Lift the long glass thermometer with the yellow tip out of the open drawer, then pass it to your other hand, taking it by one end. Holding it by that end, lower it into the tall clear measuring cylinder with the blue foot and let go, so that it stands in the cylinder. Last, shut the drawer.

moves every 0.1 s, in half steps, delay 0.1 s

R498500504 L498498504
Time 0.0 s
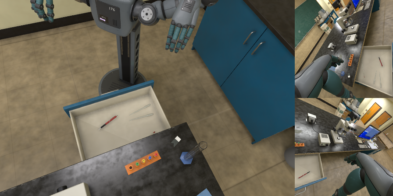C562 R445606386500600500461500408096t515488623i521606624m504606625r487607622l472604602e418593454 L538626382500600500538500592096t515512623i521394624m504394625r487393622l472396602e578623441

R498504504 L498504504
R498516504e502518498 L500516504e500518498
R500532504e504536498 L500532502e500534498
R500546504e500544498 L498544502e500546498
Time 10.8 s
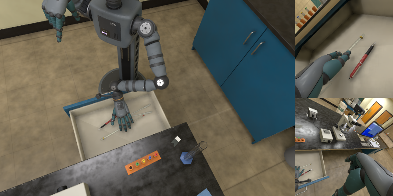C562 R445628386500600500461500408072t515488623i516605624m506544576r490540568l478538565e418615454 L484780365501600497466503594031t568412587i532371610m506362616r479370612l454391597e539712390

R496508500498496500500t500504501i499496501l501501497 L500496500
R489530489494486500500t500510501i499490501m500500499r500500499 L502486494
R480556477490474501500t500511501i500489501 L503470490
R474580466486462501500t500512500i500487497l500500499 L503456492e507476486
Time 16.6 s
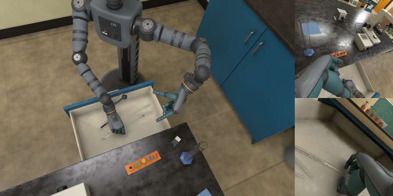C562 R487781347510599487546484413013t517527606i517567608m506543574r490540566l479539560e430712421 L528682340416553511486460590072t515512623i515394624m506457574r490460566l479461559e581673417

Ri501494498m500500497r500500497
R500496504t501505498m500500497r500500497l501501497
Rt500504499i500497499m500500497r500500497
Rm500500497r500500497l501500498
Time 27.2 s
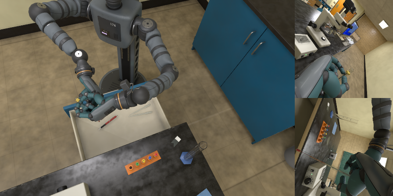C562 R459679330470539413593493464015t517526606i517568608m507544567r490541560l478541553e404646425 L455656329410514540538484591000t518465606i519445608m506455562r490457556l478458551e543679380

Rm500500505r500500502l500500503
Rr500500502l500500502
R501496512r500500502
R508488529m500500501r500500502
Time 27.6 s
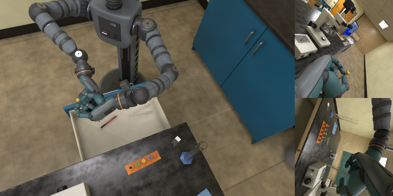C562 R459679330470539413593493464017t517524606i517570607m507543573r490541563l478540558e404646425 L455656329410514540538484591000t518465606i519445608m506455562r490457556l478458551e543679380

R513480545r500500502l500500501
R516476555
R516476555r500499502 L510492499500496500500
R515480549 L529480490498490500500e516484505
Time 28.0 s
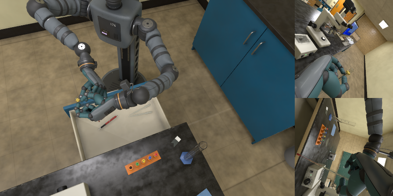C562 R463675339470539413593493465017t517524606i517570607m506543574r490541565l478540559e402641430 L456656329410514540538484591000t518465606i519445608m506455562r490457556l478458551e544678380

R510484533l501499501 L553466482496484500500
R505492516 L574454473496476500500
L586448468498472500500
L590444468496470500500
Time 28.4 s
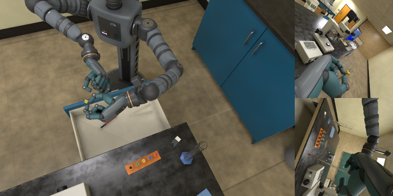C562 R465672345470539413593493464017t517524606i517570607m506543574r490540566l479539560e402639431 L469648323405515526524486596000t518465606i519445608m506455562r490457556l478458551e551673384

L592444468496468500500
L590446470496468498500
L590446470496468500500
L592446472496466500500
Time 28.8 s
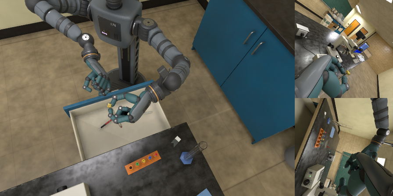C562 R465673345470539413593493464017t517524606i517570607m506543574r490540566l479539560e402639431 L489636314401516502500489599000t518465606i519445608m506455562r490457556l478458551e556668388

L592448472496466500500
L592450474494466500500e509470513
L592450476494464500500
L594450476496464500500
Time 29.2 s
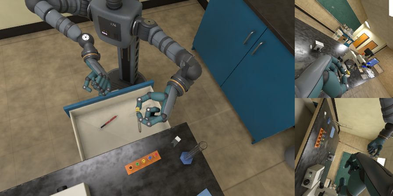C562 R465673345470539413593493464017t517524606i517570607m506543574r490540566l479539560e402639431 L511625306404515476474492596000t518465606i519445608m506455562r490457556l478458551e559662391

L594454478496464500500
L594454480494462500500
L595456484494460500500
L595460486496458500500i501507496
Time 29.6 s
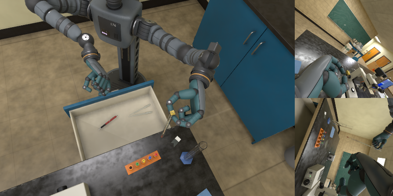C562 R465673345470539413593493464017t517524606i517570607m506543574r490540566l479539560e402639431 L533615300415514449448496585000t518465606i519445608m506455562r490457556l478458551e558656392

L597464491496458500500
L594466496494460500500
L586474502494462500500
L572482507494464500500
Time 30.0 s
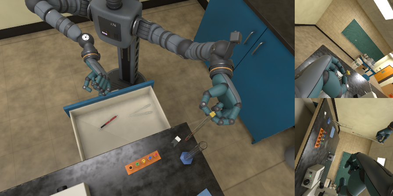C562 R465673345470539413593493464017t517524606i517570607m506543574r490540566l479539560e402639431 L556607296435512425425498566000t518465606i519445608m506455562r490457556l478458551e557651394

L556488508496470500500
L541494511496478500500
L525498510498486500500
L510500507
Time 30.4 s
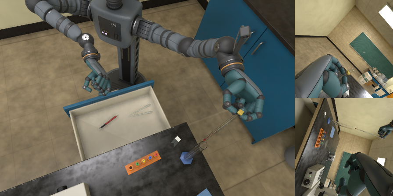C562 R465673345470539413593493464017t517524606i517570607m506543574r490540566l479539560e402639431 L568605297451510413413500549000t518465606i519445608m506455562r490457556l478458551e559651395

hold
L496498504
hold
L498504502498500502500
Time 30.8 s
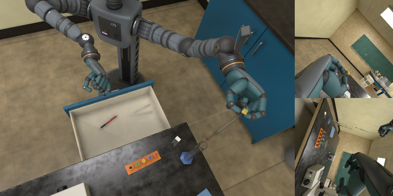C562 R465673345470539413593493464017t517524606i517570607m506543574r490540566l479539560e402639431 L569605297452510413412500548000t518465606i519445608m506455562r490457556l478458551e559651395

L498514498496500504500e512512503
L500522498
L500522502498500502500
L498526504
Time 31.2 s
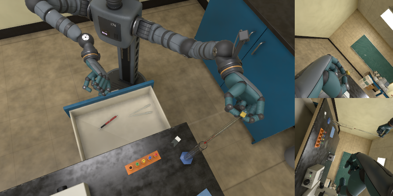C562 R465673345470539413593493464017t517524606i517570607m506543574r490540566l479539560e402639431 L569609296452508413412499548000t518465606i519445608m506455562r490457556l478458551e562655396

L498532506
L498542506
L500556504
L500568504
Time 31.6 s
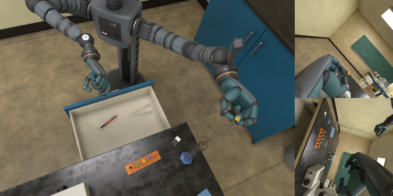C562 R465673345470539413593493464017t517524606i517570607m506543574r490540566l479539560e402639431 L569617296452507413412499548000t518465606i519445608m506455562r490457556l478458551e568663399

L498576504
L498578504
L500578504
L500578506
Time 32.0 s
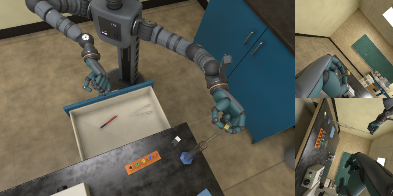C562 R465673345470539413593493464017t517524606i517570607m506543574r490540566l479539560e402639431 L569635296452507413412499548000t518465606i519445608m506455562r490457556l478458551e575671406

L498580506
L498580504t500495499
L498578502
L498574502
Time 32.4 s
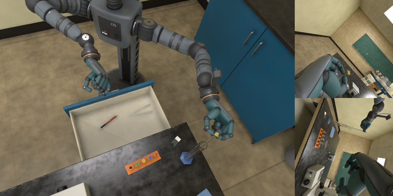C562 R465673345470539413593493464017t517524606i517570607m506543574r490540566l479539560e402639431 L569653296452507413412499548001t518465606i519445608m506455562r490457556l478458551e579675413

L498566504
L500552504
L498536504
L498524504
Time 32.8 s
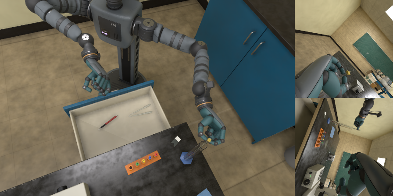C562 R465673345470539413593493464017t517524606i517570607m506543574r490540566l479539560e402639431 L569667296452507413412499548001t517465606i519445608m506455562r490457556l478458551e580676415

L500516504
L500508502
hold
hold
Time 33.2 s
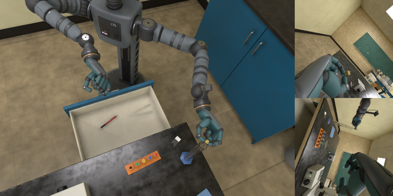C562 R465673345470539413593493464017t517524606i517570607m506543574r490540566l479539560e402639431 L569670296452507413412499548001t517465606i519445608m506455562r490457556l478458551e580676416

L500498504
hold
Lt500497499i501504498
Lt500500499i500501500
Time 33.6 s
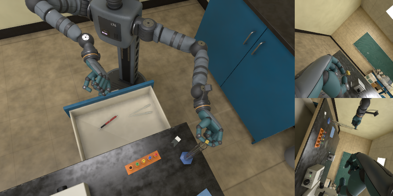C562 R465673345470539413593493464017t517524606i517570607m506543574r490540566l479539560e402639431 L569670297452507413412499548001t517465606i519445608m506455562r490457556l478458551e580676416

Lt500501500i500499500
Lt500502500i500498500
Lt500503500i500497499
Lt500504501
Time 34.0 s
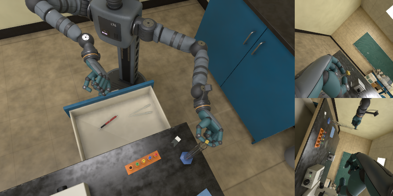C562 R465673345470539413593493464017t517524606i517570607m506543574r490540566l479539560e402639431 L569670297452507413412499548003t517467606i519443608m506455562r490457556l478458551e580676416

Lt500508500i499490499m500501504r500501504l501502502
Lt499509500i498488500m500502507l500501503
Lt500505499m500501508r500502507l501502506
Lt500502500i499495500m500501507r500500504l500501503
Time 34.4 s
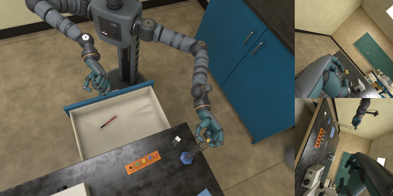C562 R465673345470539413593493464017t517524606i517570607m506543574r490540566l479539560e402639431 L569670297452507413412499548016t517476606i517433608m507456567r490458559l478459553e580676416

Lm500500505r500499503
Lr500500502l501501503
Lm500500502r500500502l501501503
hold
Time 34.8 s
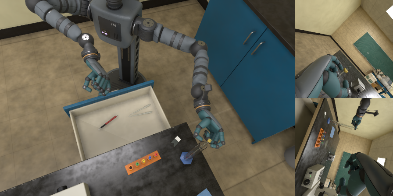C562 R465673345470539413593493464017t517524606i517570607m506543574r490540566l479539560e402639431 L569670297452507413412499548018t517476607i517430608m506457573r490458563l479461557e580676416

Lr500501501l500500502
Lr500501501
L501498508
L505498516r500501501
L508498527
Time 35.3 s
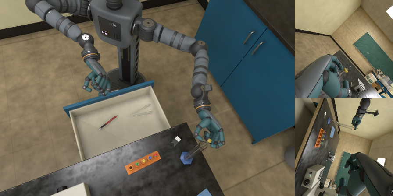C562 R465673345470539413593493464017t517524606i517570607m506543574r490540566l479539560e402639431 L570670297452507413412499548018t517476607i517430608m506457574r490459565l479461560e581676417

L512498535
Re502502496 L515498549e513508541
L515498567
L512498581
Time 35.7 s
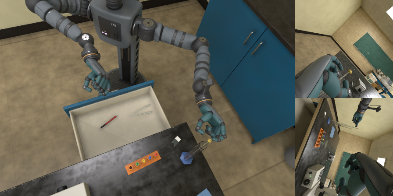C562 R465673345470539413593493464017t517524606i517570607m506543574r490540566l479539560e402639431 L573670306452507413412498548018t517476607i517430608m506457574r490460566l479461560e584677427

L506498589
L500496584
L497498570
L497500546
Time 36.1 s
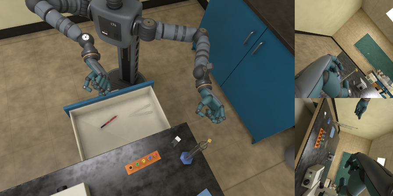C562 R465672345470539413593493464017t517524606i517570607m506543574r490540566l479539560e402639431 L574670324452507412412498548018t517476607i517430608m506457574r490460566l479461560e586678444

L497498520
L498498506
hold
hold
